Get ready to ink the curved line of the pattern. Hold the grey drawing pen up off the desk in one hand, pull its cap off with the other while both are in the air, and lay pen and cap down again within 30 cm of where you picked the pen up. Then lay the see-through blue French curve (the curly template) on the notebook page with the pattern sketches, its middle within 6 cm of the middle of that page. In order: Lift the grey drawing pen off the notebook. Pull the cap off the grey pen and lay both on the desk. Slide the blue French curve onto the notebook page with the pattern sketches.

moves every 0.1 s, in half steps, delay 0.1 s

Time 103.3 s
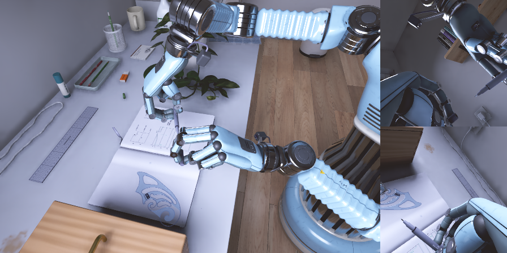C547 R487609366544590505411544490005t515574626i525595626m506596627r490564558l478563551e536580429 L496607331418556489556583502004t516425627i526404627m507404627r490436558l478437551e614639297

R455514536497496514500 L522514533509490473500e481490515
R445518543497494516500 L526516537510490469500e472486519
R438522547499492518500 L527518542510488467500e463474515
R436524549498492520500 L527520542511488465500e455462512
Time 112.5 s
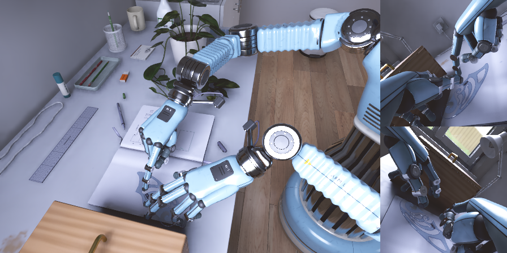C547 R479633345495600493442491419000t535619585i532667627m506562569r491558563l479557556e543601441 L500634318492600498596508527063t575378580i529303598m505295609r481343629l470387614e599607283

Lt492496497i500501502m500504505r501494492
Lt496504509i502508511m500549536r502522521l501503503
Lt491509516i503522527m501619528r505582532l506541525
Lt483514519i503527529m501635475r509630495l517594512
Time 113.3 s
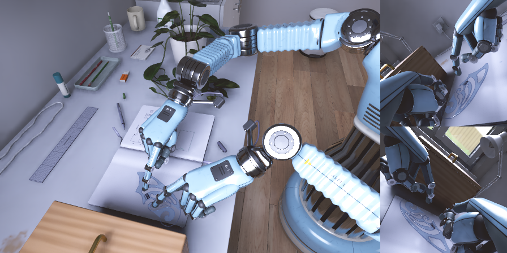C547 R479633345495600493442491419000t535619585i532667627m506562569r491558563l479558556e543601441 L500634318492600498596508527000t538378584i533327623m506436575r491441577l475442574e599607283

Lt498502501m500500498r500500497l502499493
R502508500 Lr500500497l502500497
R502522500 Lr500500497l501500497
R502530500 Lr500500497l500500498
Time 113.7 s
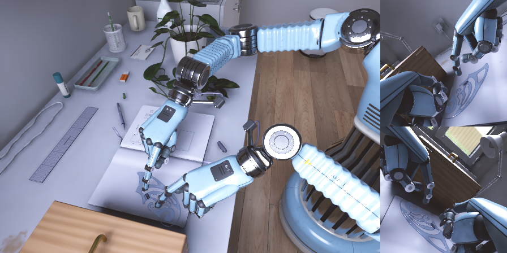C547 R479634345495600493442491419000t535619585i532667627m506562569r491558563l479558556e544602441 L500634318492600498596508527000t535381586i532333626m506437570r491442566l479443559e599607283

R502530500 Lm500500499
R502524500
R502516500
R502508500
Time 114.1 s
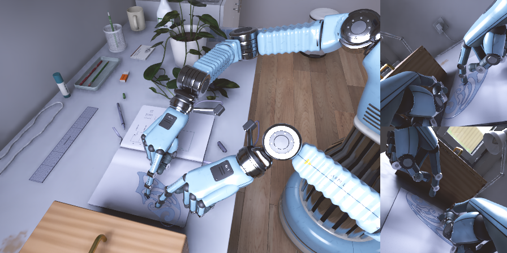C547 R480640345495600493442491419000t535619585i532667627m506562569r491558563l479558556e544605441 L500634318492600498596508527000t534381586i532333626m506437569r491442563l478443557e599607283

hold
hold
R503502505 L487514504
R504502511 L474526507
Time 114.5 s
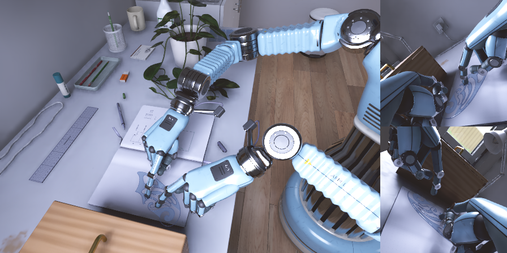C547 R480641345495600492441491419000t535619585i532667627m506562569r491558563l479558556e545605441 L500634318492600498596508527000t534381586i532333626m506437569r491442563l478443557e599607283

R501502514 L477532506
R501502514 L487530504
R504502513i499497502 L494524501
R504502513 L498514500
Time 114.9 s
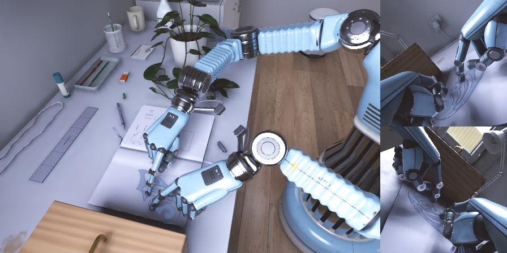C547 R480641347495600492442491419000t535619585i532668626m506562569r491558563l479558556e546605444 L495640319492600498596508527000t534381586i532333626m506437569r491442563l478443557e597609287

R503502517 L501508496
R504502523 L500506492i500501501
R507504530i500496502 L499506494498500498500i500501501
R506502536e511480529
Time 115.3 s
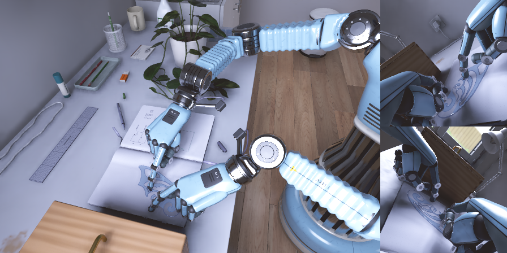C547 R481641351495600492442490419000t535619585i532668626m506562569r491558563l479558556e547604447 L494642319491600498596510527000t534381586i532333626m506437569r491442563l478443557e598610287

R505502540 L501506496
R505502540i499496503
R505500538
R507500538 Li499501501
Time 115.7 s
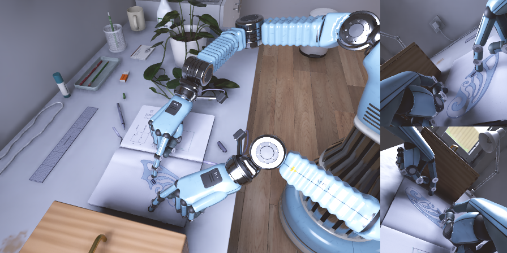C547 R482641360494600492442490419000t535619585i532667627m506562569r491558563l479558556e550600454 L494642318490600497596510526000t534381586i532333627m506437569r491442563l478443557e598610287

R507500538
R505500538
R505498538
R507498538 Li498501501
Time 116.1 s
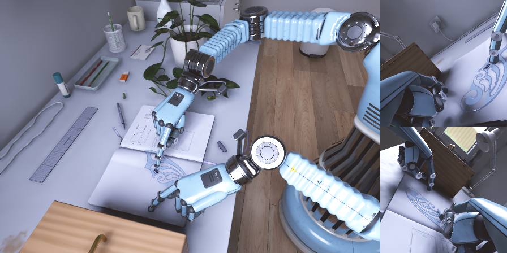C547 R484641368494600492442490419000t535619585i532668627m506562569r491558563l479558556e554596460 L494641318490600497596510526000t534381586i533333627m506437569r491442563l478443557e598610287

R507498538
R505498540
R505500540
R505500538i499497501 L501502496
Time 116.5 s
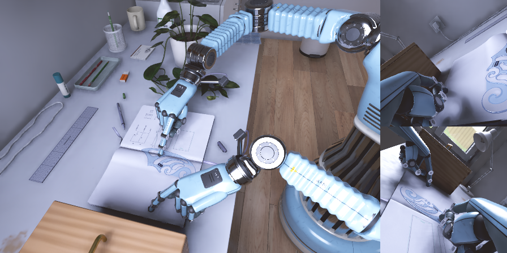C547 R485640376494600492442490419000t535619585i532667628m506562569r491558563l479558556e558591466 L494641318490599497596510526000t534381586i532333627m506437569r491442563l478443557e598610287

R505500538 L501486496e495482495
R507500538 L503464496
R507500538 L509436498
R507500538 L520422494500498498500i501500499
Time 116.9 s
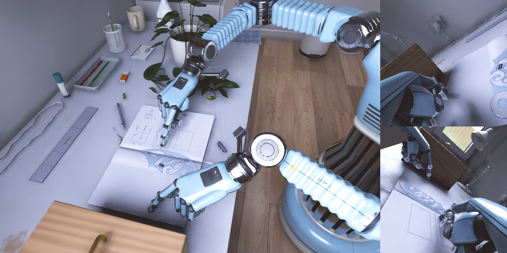C547 R486640384495600492442491419000t535619585i531665628m506562569r491558563l479558556e563587470 L494638318492600497596509527000t534381586i531334628m506437569r491442563l478443557e597607286

R507500538 L537424489501498496500
R507500538e519482516 L554432482503496494500i501499499
R507500538i500499501e520488514 L565438480503494493500e519468463
R506500536 L567444478501494492500
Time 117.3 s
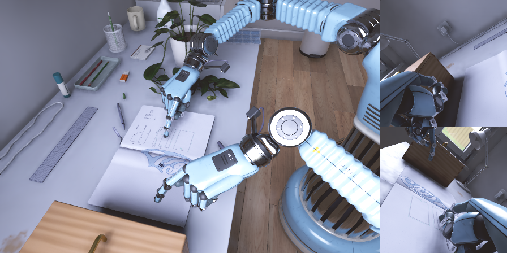C547 R488640393495600492442491419000t535619585i531665628m506562569r491558563l479558556e567584474 L502622316493600498596507529000t534381586i532334627m506437569r491442563l478443557e598601280

R505500527i500500501 L567446478501496492500
R503502515i500501500 L561454481501496492500
R503500507 L537472489
Ri500499500 L513490496
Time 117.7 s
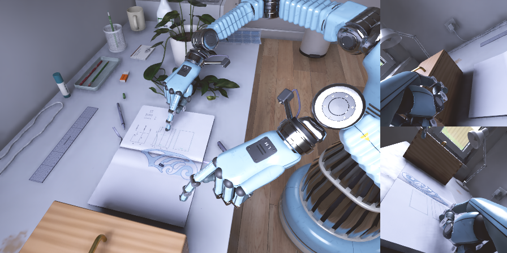C547 R489640399495600492442491419000t535619585i532667628m506562569r491558563l479558556e571585476 L517610311498600499595502532000t534381586i532333627m506437569r491442563l478443557e603595273

hold
Ri500499500
R500496498 L500502500
R501480494 L495512503
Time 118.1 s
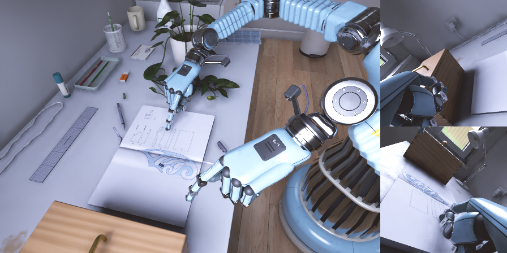C547 R489640399495600493442491419000t535619585i532667627m506562569r491558563l479558556e571584476 L518609310499600499594501533000t534381586i532333627m506437569r491442563l478443557e603594273

R503462484 L491526504500502502500
R507466452i500501500 L486540508499504504500
R511484423 L482552509499504506500
R509494408e459492470 L478562510499504506500
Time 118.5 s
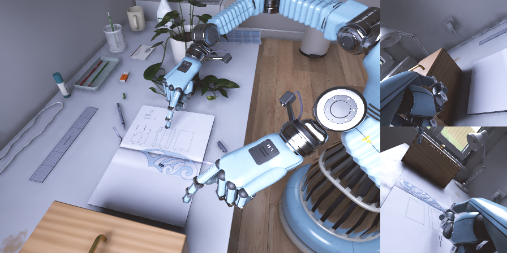C547 R490634394495600493441491419000t535619585i532666627m506562569r491558563l479558556e569579475 L516614312498600499595502531000t534381586i532333627m506437569r491442563l478443557e603597273

R512498405e457538469 L477562512499504506500e503520505
R512500403 L479556512499504506500e504530509
R511500407 L484550509499504504500e504536513
R508500424 L488540508499502504500
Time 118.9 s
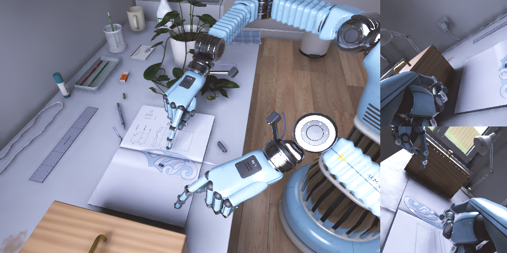C547 R492634374495600493441492419000t535619585i532667627m506562569r491558563l479558556e560583467 L511627314494600498596506528000t534381586i532333627m506437569r491442563l478443557e604604275

R508500449 L491526504499502504500
R505500474 L495512505
R501498492
hold
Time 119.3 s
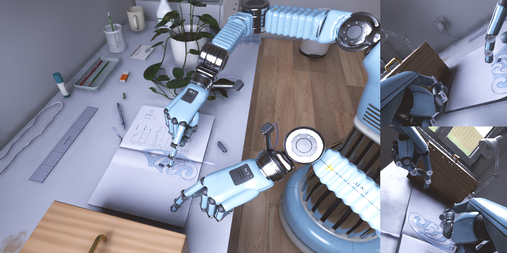C547 R493634361495600493441492419000t535619585i532667627m506562569r491558563l479558556e554591461 L509634315492600498596508527000t534381586i532333627m506437569r491442563l478443557e605608277

hold
hold
hold
R500510498
R499522496
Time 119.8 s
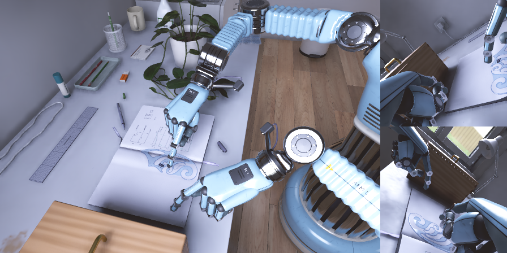C547 R493634361495600493441491419000t535619585i532667627m506562569r491558563l479558556e554591461 L509634315492600498596509527000t534381586i532333627m506437569r491442563l478443557e605608277

R497528495
R499526496
R500518498
R500512500
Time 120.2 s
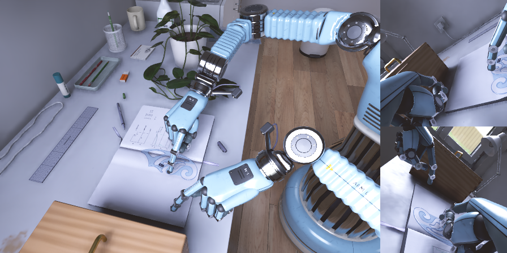C547 R493640360495600493442491419000t535619585i532667627m506562569r491558563l479558556e554595460 L509634315492600498596508527000t534381586i532333627m506437569r491442563l478443557e605608277

hold
R502502500
Ri500499500
hold
L498502500
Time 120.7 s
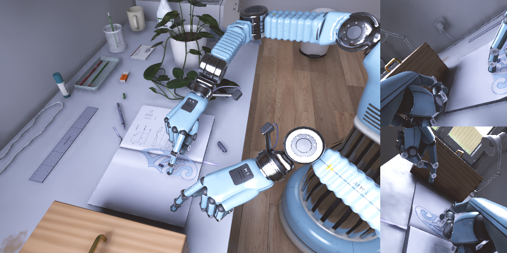C547 R493641360495600492442491419000t535619585i532668626m506562569r491558563l479558556e554596460 L509634315492600498596509527000t534381586i532333627m506437569r491442563l478443557e605608277

Ri500498501 L485512503
R500502500 L474524507
L476530508
L483530505
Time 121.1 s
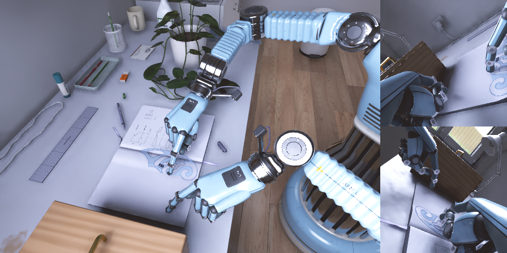C547 R493641360495600492442491419000t535619585i532668626m506562569r491558563l479558556e554596460 L505638316492600498596508527000t534381586i532333627m506437569r491442563l478443557e603609279

R501500504i500498502 L491522502
R502500511i500497502 L498514502
R503500517 L501508496
R502502523 L500506492i500501501
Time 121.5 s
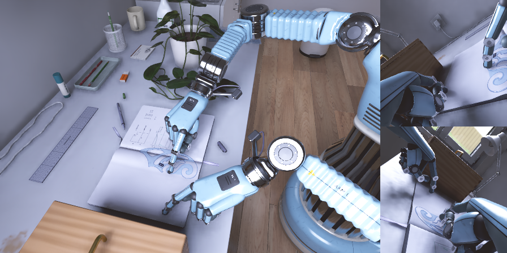C547 R493641362495600492442491419000t535619585i532667627m506562569r491558563l479558556e555595460 L503642317491600498596509527000t534381586i532332626m506437569r491442563l478443557e603612281

R502502531
R503502537
R503502539i498495503 Li499501501
R503498537i499496503
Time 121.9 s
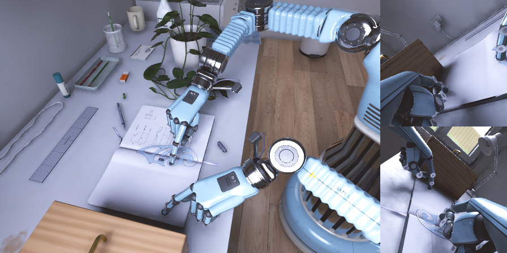C547 R494640369494600492442490419000t535619585i533668626m506562569r491558563l479558556e558591465 L503642316491600498596510526000t534381586i533333627m506437569r491442563l478443557e603612281

R503498537i499496503 Li498502501
R503498537
R503500537i499496502
R503500539 L501502496
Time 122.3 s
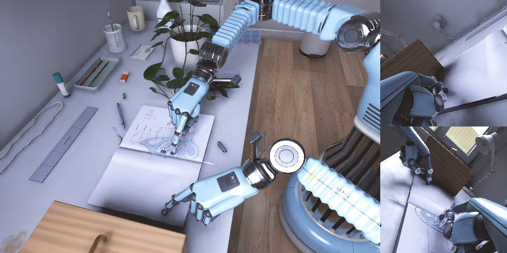C547 R494640377495600492442490419000t535619585i532667627m506562569r491558563l479558556e562583469 L503642316490600498596510526000t534381586i532333627m506437569r491442563l478443557e603612281

R503502539 L501482496
R503502539 L503458496
R505502540i499498501 L511430496500498498500e488458490
R505502538e515472507 L522412494501498496500i501499500e491448484
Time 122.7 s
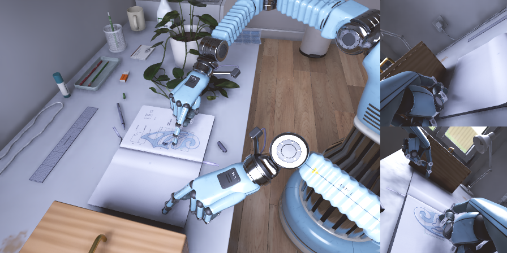C547 R495640385495600492442490419000t535619585i532666628m506562569r491558563l479558556e566575472 L503636315492600498596509527000t534381586i531334628m506437569r491442563l478443557e603610280

R505500529i500498501 L537412489501496494500e498452479
R503500519 L546424484501494492500e504460478
L533456488e505476485
Ri500499501 L511484496
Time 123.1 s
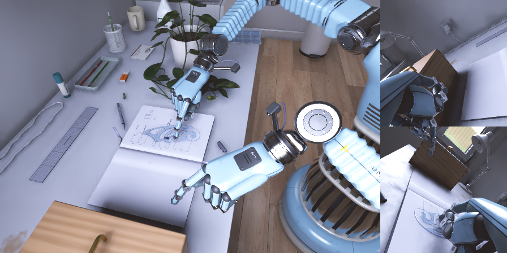C547 R495640391495600492442491419000t535619585i532666627m506562569r491558563l479558556e569572473 L511618313495600498595505530000t534381586i532333627m506437569r491442563l478443557e602600276

R500502502
L500500500
hold
hold
R500476500 L526470491503496496500
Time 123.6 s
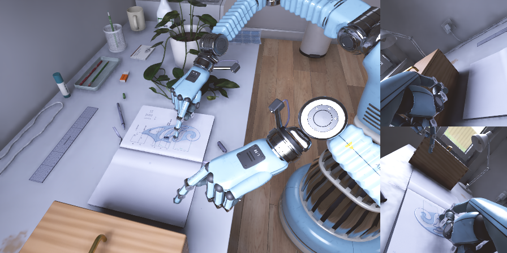C547 R495640391495600492442491419000t535619585i532667627m506562569r491558563l479558556e569572474 L512617313496600498595504530000t534381586i532333627m506437569r491442563l478443557e602598275

R500448500i500498501 L550444483503494494500
R505420495502504498500i500500499 L550444485501496494500
R502404490505508497500i500502499 L533464488501498494500
R501400486507512495500 L516482493
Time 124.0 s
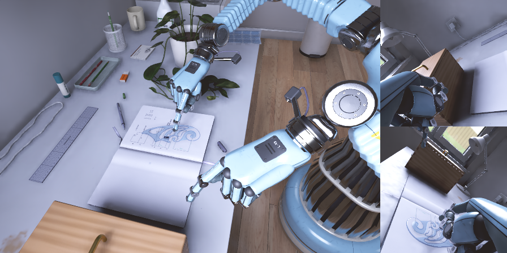C547 R496629391495600493440492420000t535619585i531665628m506562569r491558563l479558556e571568474 L520609310499600500594501533000t534381586i532333627m506437569r491442563l478443557e604594272

R501402482507516493500 L506494499
R501422484507514495500
R500446488505510497500
R499472494502506498500 L500500500
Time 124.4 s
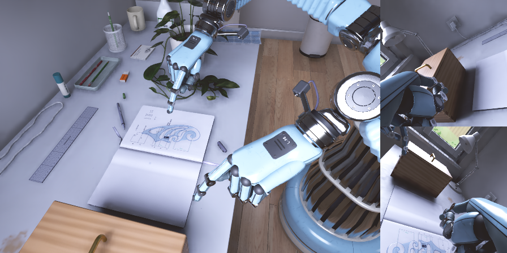C547 R496609388499600499432498426000t535619585i532667627m506562569r491558563l479558556e571564473 L522606309500600500594500533000t534381586i532333627m506437569r491442563l478443557e605593271

R500490498
hold
hold
hold
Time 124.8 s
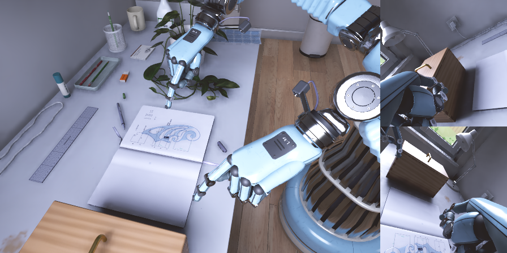C547 R496606387500600500430500428000t535619585i532667627m506562569r491558563l479558556e570563472 L522606309500600500594500533000t534381586i532333627m506437569r491442563l478443557e604593271

hold
hold
hold
hold
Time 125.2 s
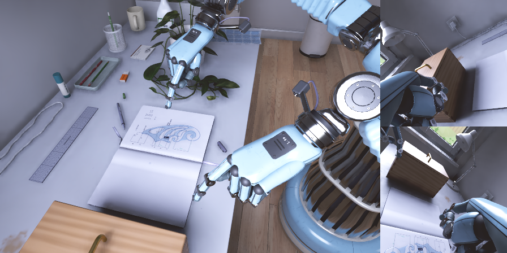C547 R496606387500600500430500428000t535619585i532667627m506562569r491558563l479558556e570563472 L522606309500600500594500533000t534381586i532333627m506437569r491442563l478443557e604593271

hold
hold
hold
hold
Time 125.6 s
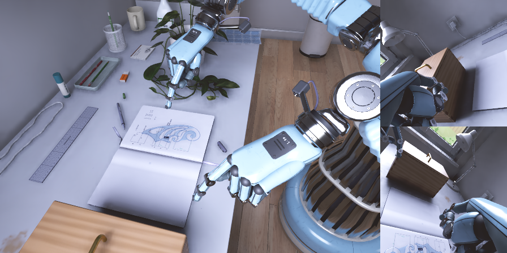C547 R496606387500600500430500428000t535619585i532667627m506562569r491558563l479558556e570563472 L522606309500600500594500533000t534381586i532333627m506437569r491442563l478443557e604593271

done
